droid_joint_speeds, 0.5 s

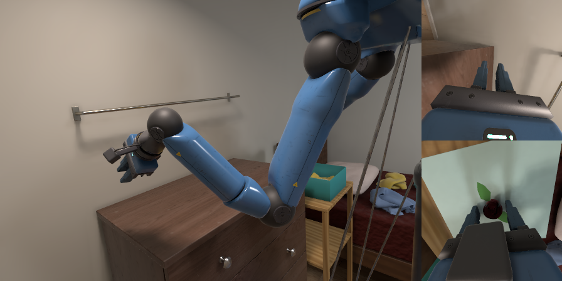R joints 33 49 20 8 -60 -37, 611 -535 46, 20 0 -98, 0 -100 -1, 59. L joints 52 18 122 35 -94 -130, 493 542 381, 81 12 -58, 59 -15 79, 22. Torso joints 717. Base. Camera -112 800 558, 70 -69 -18, -71 -70 -10

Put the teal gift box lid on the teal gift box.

[0.00, -0.01, 0.02, 0.00, -0.01, 0.00, 0.50, 0.00, 0.00, 0.00, 0.00, 0.00, 0.00, 0.77, 0.000, 0.000, 0.000, 0.000]
